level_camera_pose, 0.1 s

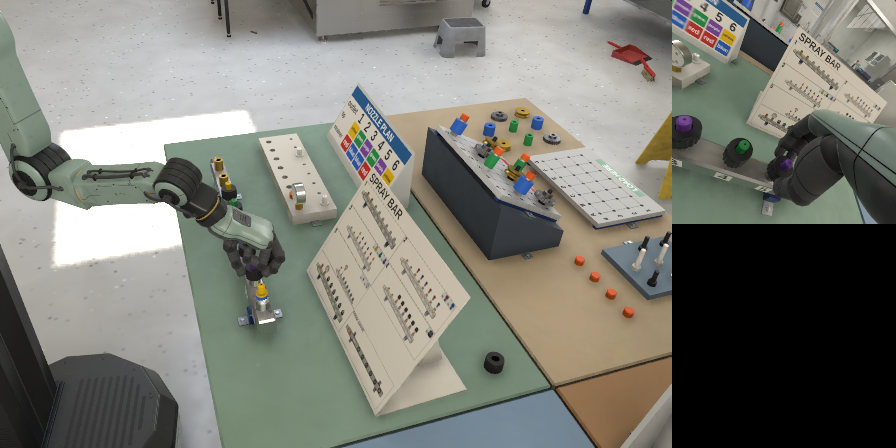R -147 860 960, 0 100 0, 100 0 8, 30, tips 13 31 148, 32 79 150, 9 82 150, -13 52 68. Base. Camera 977, 2 61 79, 100 -3 0
R463715490500600500600500508030t500500500i500500500m500500500r500500500 B500500500

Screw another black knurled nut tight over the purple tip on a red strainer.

R463715489500600500600500507030i499500500r500499501
